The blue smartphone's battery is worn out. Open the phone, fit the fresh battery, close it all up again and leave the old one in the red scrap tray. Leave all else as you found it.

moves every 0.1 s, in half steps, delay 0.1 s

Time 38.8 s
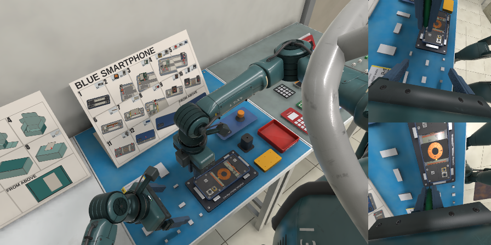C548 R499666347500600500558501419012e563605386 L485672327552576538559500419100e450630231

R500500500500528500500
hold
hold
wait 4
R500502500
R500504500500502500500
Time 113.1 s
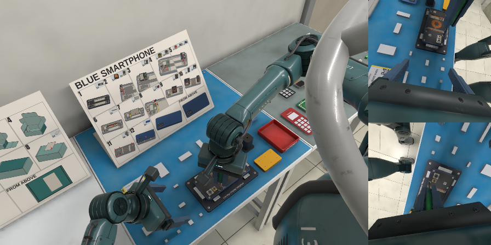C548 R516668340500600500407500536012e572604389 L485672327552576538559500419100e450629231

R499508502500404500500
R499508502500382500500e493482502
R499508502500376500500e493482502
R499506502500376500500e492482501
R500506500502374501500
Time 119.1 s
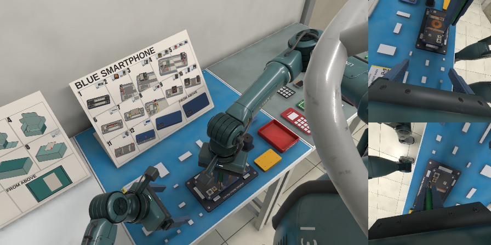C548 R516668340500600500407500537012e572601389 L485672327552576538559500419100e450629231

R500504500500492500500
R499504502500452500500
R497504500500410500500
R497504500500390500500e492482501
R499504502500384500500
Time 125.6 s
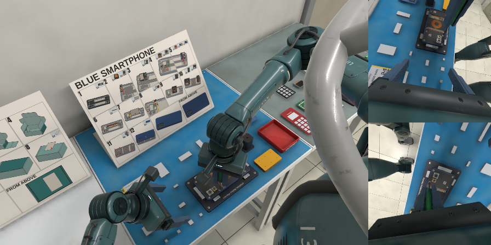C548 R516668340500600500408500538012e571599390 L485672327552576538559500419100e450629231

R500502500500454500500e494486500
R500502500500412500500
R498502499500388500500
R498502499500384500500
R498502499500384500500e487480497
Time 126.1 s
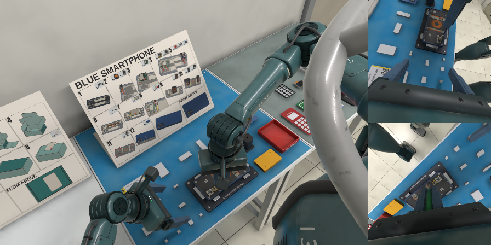C548 R516668340500600500406500466012e570596390 L485672327552576538559500419100e450629231

R498504499500384500500
R498504499500384500500
R500504497500384500500
R500504497498386499500
R500504497500384497500e488482498
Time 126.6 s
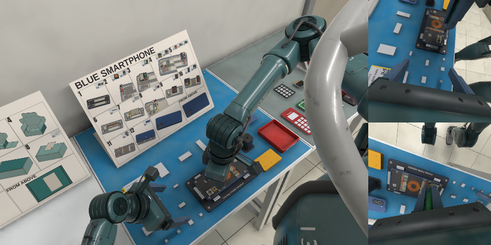C548 R516668340499600500482500402012e568592390 L485672327552576538559500419100e450629231

R501502498500384500500
R503502497500384500500
R503502497500386500500
R501504498501384498500e490486499
R503504500500384497500
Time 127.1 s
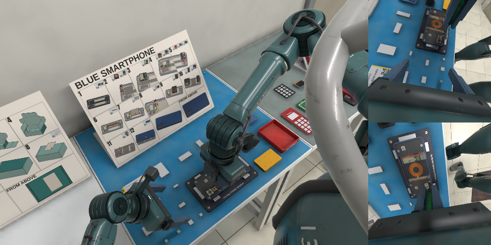C548 R516668339499600500569501427012e566588389 L485672327552576538559500419100e450629231

R503504500500386497500
R503504500500386500500e493484496
R503504500500384500500
R503504500501384498500
R502504501501384498500
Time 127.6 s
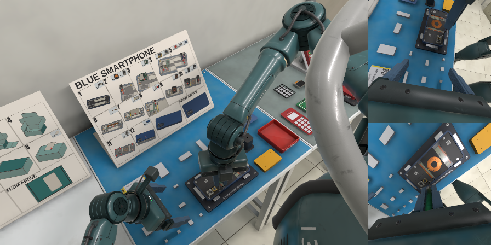C548 R516668339499600500597501523012e565584389 L485672327552576538559500419100e450629231

R503504503501386498500e494484498
R503504503500386500500
R502504501500384500500
R500504503501384498500
R500504503501386498500e491488495
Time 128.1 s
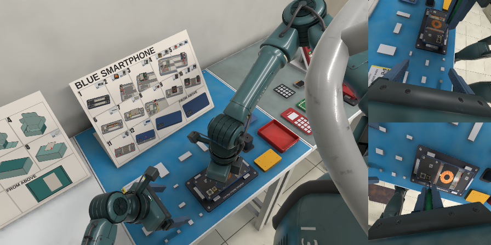C548 R516668339500600500519500598012e563580388 L485672327552576538559500419100e450629231

R500504503500388500500
R502504501500402500500e491486495
R502504501502424501500
R500504500500456500500
hold
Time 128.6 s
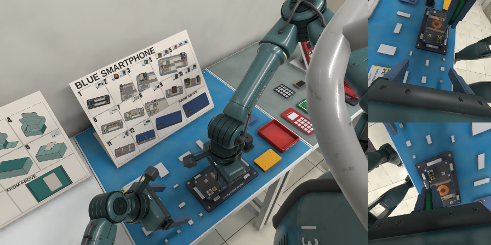C548 R517668340500600500448500585012e562577387 L485672327552576538559500419100e450628231

R500504500500498500500
hold
hold
R500496500
R502490501500508500500
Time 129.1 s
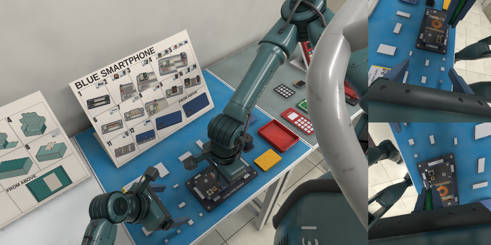C548 R517668340500600500445500583012e562577387 L485672327552576538559500419100e450629231

R500492500500550500500
R500496497500594500500
R500500497500616500500e503510503
R500500500500620500500
R500498500500620500500
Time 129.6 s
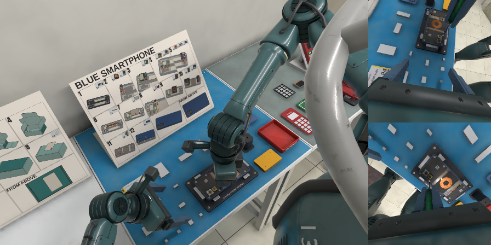C548 R517667339500600500508500600012e563578388 L485672327552576538558500419100e450629231

R500498500500620500500e505508504
R500500497499620502500
R497500497499620502500
R498502499500620500500e503510503
R499500502500620500500
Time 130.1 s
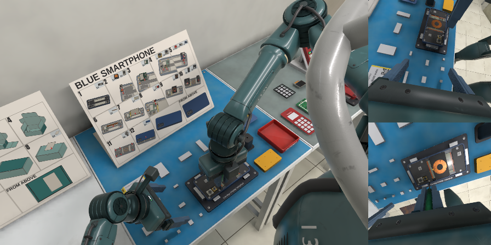C548 R517667339500600500592500539012e564581388 L485672327552576538559500419100e450628231

R498500499500622500500
R498500499500620500500
R497500500500620500500e502510501
R497500500500620500500
R499500502500620500500
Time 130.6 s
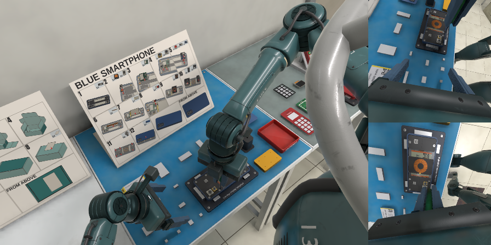C548 R516667339500600500569500428012e565585389 L485672327552576538559500419100e450628231

R500500503500620500500e509516505
R500500503502620501500
R499500502502622501500e504512501
R500500503500622500500
R502500501500620500500e504510501
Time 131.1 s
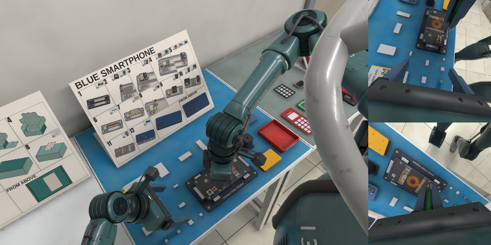C548 R516667340500600501478500402012e567588389 L485672327552576538559500419100e450629231

R502500501500620500500
R500500500500620500500
R500500500500620500500e506512502
R502500501500620500500
R503502500500620500500
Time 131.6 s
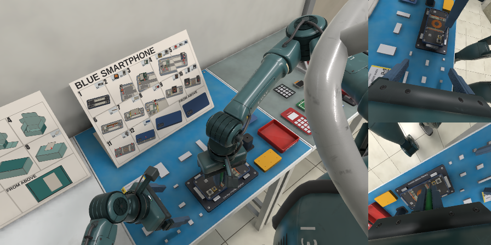C548 R516667340500600500401500485012e569593390 L485672327552576538559500419100e450629231

R501504498500612500500
R500508500500572500500
R500510500500528500500
hold
R500504497500492500500
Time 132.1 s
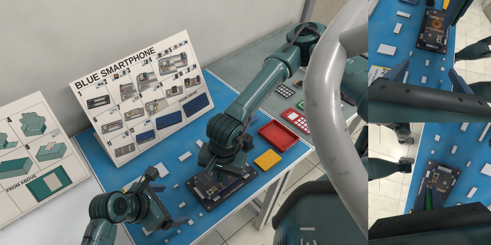C548 R516668340500600500408500538012e570596390 L485672327552576538559500419100e450629231

R498504499500452500500e494486500
R498504499500410500500
R500504500500390500500
R500504500500384500500
R498504499498382499500e494486500
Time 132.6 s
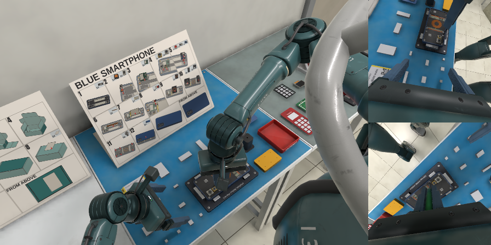C548 R516668340500600501403500477012e569593390 L485672327552576538559500419100e450629231

R498504499498382499500
R498504499500382500500e493484499
R498504499500382500500
R500504497500382500500e490480499
R501504498500384500500
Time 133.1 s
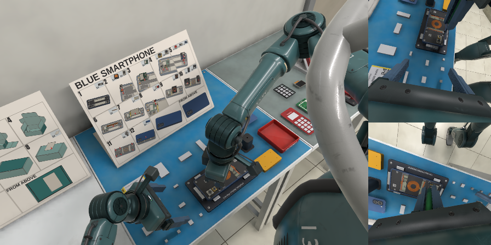C548 R516668339500600500472500404012e567590389 L485672327552576538559500419100e450629231

R501504498500384500500
R501504498500384500500
R501504498500382500500e496486499
R501504498500382500500
R500504500498382499500e494486498
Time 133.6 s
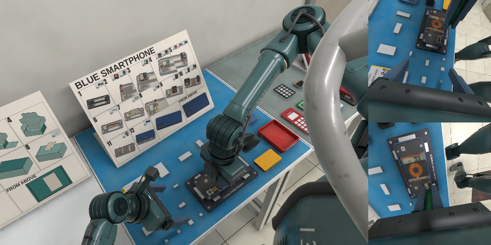C548 R516668339499600501568501427012e565586389 L485672327552576538559500419100e450629231

R502504501498382499500
R503504500500382500500e493486496
R503504500500382500500
R502504501500382500500
R502504501500384500500e491484495
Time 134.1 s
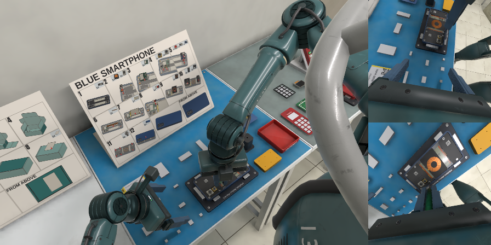C548 R516668339500600500597500523012e564582388 L485672327552576538559500419100e450629231

R502504501500384500500
R502506501501382498500
R502504501501382498500
R502504501500382500500
R502504501500382500500
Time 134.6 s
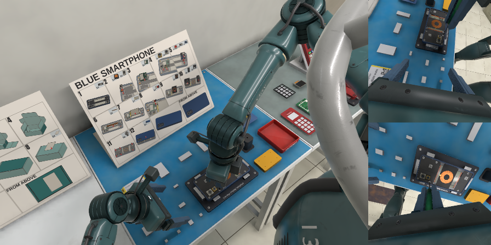C548 R516668339500600500529500596012e562578387 L485672327552576538559500419100e450628231

R502504501500386500500e492486494
R502504501501402498500
R502504501501424498500
R502506501500456500500
R502506501500482500500
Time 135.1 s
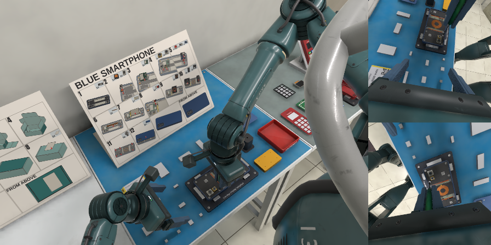C548 R516668340500600500448499585012e561576387 L485672327552576538559500419100e450629231

hold
hold
R500498500
R500492500498506499500
R500492500498540499500
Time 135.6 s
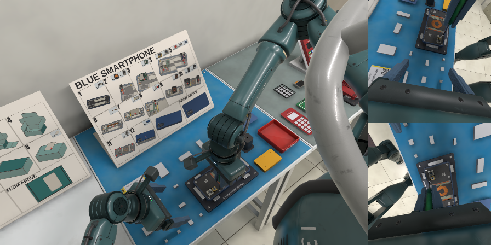C548 R516668340500600500445500584012e562575387 L485672327552576538559500419100e450629231

R500494500500578500500
R501500498500598500500e500504500
R500500497500602500500
R500498497500602500500
R498498499500602500500
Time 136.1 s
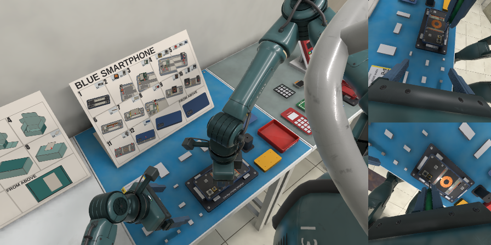C548 R516667339500600500525500597012e562577387 L485672327552576538559500419100e450629231

R500500500500602500500
R500502500500602500500e502506501
R498502499500602500500
R498504499500594500500
R500506500500560500500
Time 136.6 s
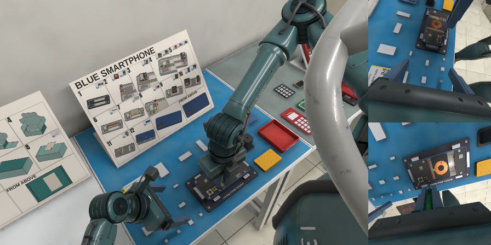C548 R516667339500600500588500547012e563579388 L485672327552576538559500419100e450629231

R500508500500524500500
R500506500
R500504500
hold
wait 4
R500502500500454500500
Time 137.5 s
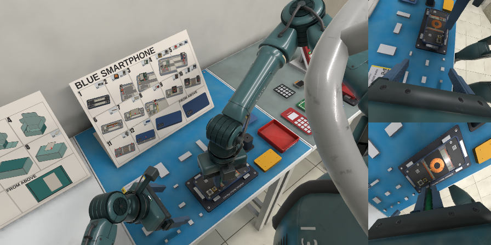C548 R516668339500600500595500530012e563580388 L485672327552576538559500419100e450629231

R502502501500410500500e497490497
R502504501500388500500
R502504501500386500500e494484495
R502504501500386500500
R502504501500386500500
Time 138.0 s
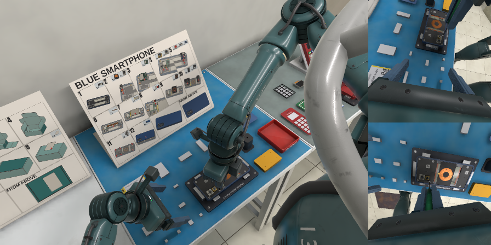C548 R516668339500600500544500590012e562578387 L485672327552576538558500419100e450629231

R502504501500386500500
R502504501500388500500e491486495
R500504503501404498500
R500504503501426498500
R500504503500456500500
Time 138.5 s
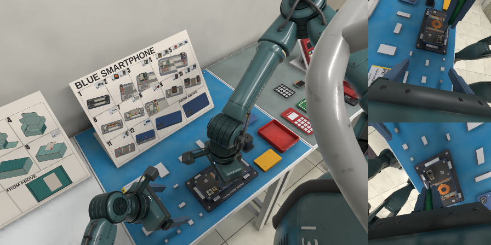C548 R516668340500600500450500586012e561574386 L485672327552576538559500419100e450629231

R502504501
hold
hold
R502500501
R502498501
R502494501
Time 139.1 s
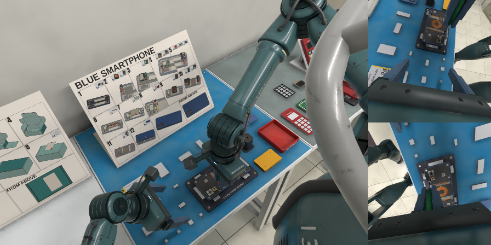C548 R516668340500600500443500583012e562574386 L485672327552576538559500419100e450629231

R500492500501508498500
R500494500501548498500
R498498499500592500500
R498500499499616502500e506508502
R500500497500620500500
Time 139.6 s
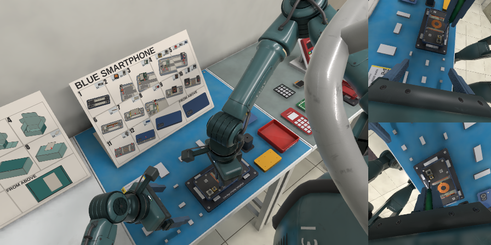C548 R516667340500600500484500599012e562575387 L485672327552576538559500419100e450629231

R500500497500622500500
R500500497500622500500
R500500500499620502500e503508503
R500500500500620500500
R498500499500620500500
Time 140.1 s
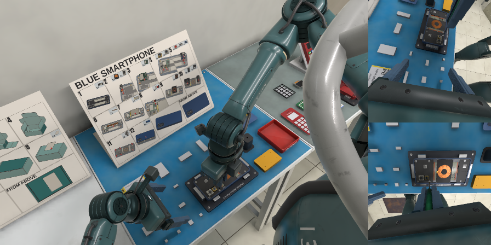C548 R516667340500600500581500559012e563578388 L485671327552576538559500419100e450628231

R498500499500622500500
R499500502500622500500e506512502
R500500500500620500500
R498498499500620500500
R497498500502620501500e503510503
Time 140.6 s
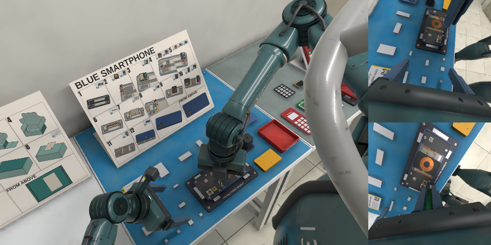C548 R516667339500600500589500455012e564582388 L485672327552576538558500419100e450629231

R499500502502620501500
R499500502500622500500e507510504
R500502503499622502500 Le500500500
R499500502500620500500
R500500500500620500500
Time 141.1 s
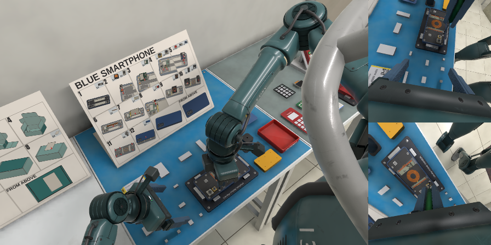C548 R516667340500600500511500401012e565584389 L485672327552576538559500419100e450629231

R500502500500622500500
R502500501500620500500e506514502
R502500501500620500500
R502500501500622500500e504510501
R502502501500622500500
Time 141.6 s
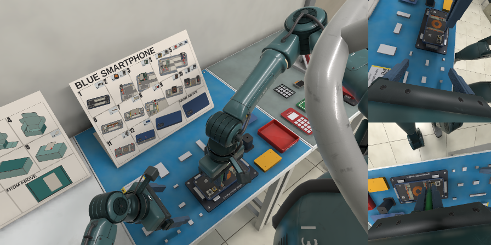C548 R516667340500600500411500454012e567588389 L485672327552576538559500419100e450629231

R502502501500620500500
R501502498500612500500
R501506498500572500500e498506499
R500508500500528500500
R500506500
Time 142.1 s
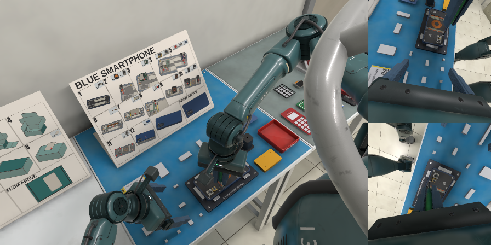C548 R516668340500600500407500536012e568591390 L485672327552576538559500419100e450629231

R500506500
R500504500500500500500
hold
hold
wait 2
R500504500500450500500
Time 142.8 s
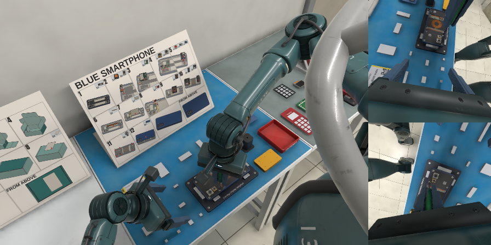C548 R516668340500600500408500538012e568591390 L485672327552576538559500419100e450629231

R500504500500402500500
R500504500500380500500
R500504500500378500500e491482498
R500502500500376500500
R500502500501376498500
